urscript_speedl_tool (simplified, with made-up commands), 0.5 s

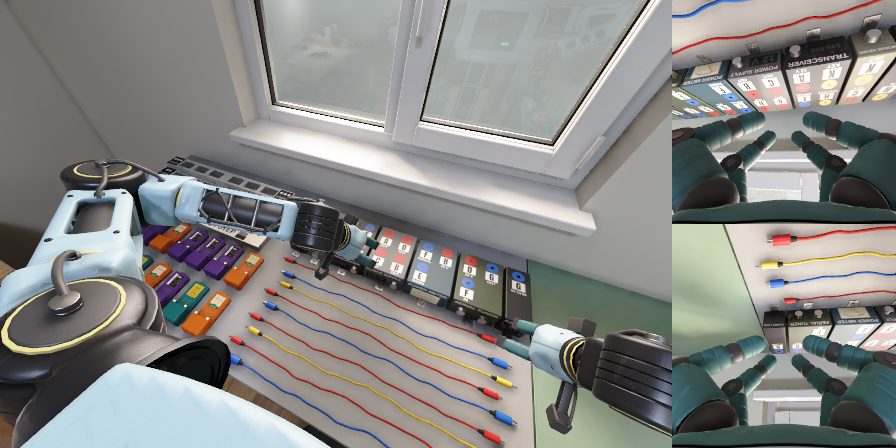R 341 467 157, 23 87 44, -88 -1 47, 32, tips 19 -24 109, 19 24 109, -19 16 131, -19 -16 131. L 52 471 383, 38 79 49, -79 0 62, 32, tips 19 24 109, 19 -24 109, -19 -17 131, -19 17 131. Base. Head 33 46. Camera 645, 0 72 69, 100 0 0

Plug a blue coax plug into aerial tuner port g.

right: speedl(in_tool([0.000, 0.001, 0.000, 0.00, 0.00, 0.00]), a=5)
right: rq_move(183)
right: set_thumb([0.000, 0.000, 0.000])
right: set_index([0.000, 0.000, 0.000])
right: set_middle([0.000, 0.000, 0.000])
right: set_ring([0.000, 0.000, 0.000])
left: speedl(in_tool([0.000, 0.001, 0.001, 0.00, 0.01, 0.00]), a=5)
left: rq_move(182)
left: set_thumb([0.000, 0.000, 0.000])
left: set_index([0.000, 0.000, 0.000])
left: set_middle([0.000, 0.000, 0.000])
left: set_ring([0.000, 0.000, 0.000])
set_base([0.192, 0.051, 0.207])
set_head([0.00, 0.00])
